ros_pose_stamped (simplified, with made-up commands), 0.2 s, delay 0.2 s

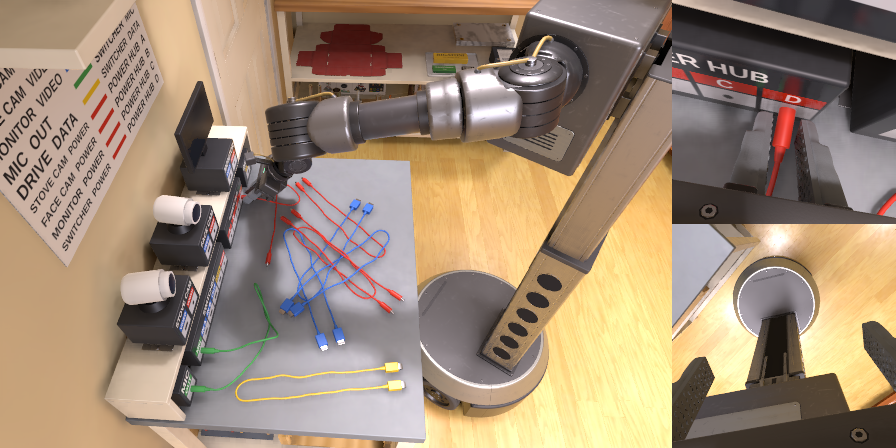R 293 -120 512, 0 0 -100, 0 -100 0, 110. L 635 408 35, 56 38 -73, 56 -83 0, 19. Base. Camera -53 916 924, 39 -50 -78, -80 -60 -1
right_pose: {position: {x: 0.2934, y: -0.1196, z: 0.5122}, orientation: {x: -1.000, y: 0.000, z: 0.000, w: 0.001}}
right_gripper: {position: 0.1100}
left_pose: {position: {x: 0.6352, y: 0.4085, z: 0.0348}, orientation: {x: -0.891, y: -0.270, z: -0.348, w: 0.107}}
left_gripper: {position: 0.0186}
base: {forward: 0.0000, left: 0.0000, turn_left: 0.000}

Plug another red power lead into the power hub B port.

right_pose: {position: {x: 0.2934, y: -0.1198, z: 0.5122}, orientation: {x: -1.000, y: 0.000, z: 0.000, w: 0.001}}
left_pose: {position: {x: 0.5932, y: 0.3955, z: 0.0663}, orientation: {x: -0.906, y: -0.225, z: -0.349, w: 0.087}}
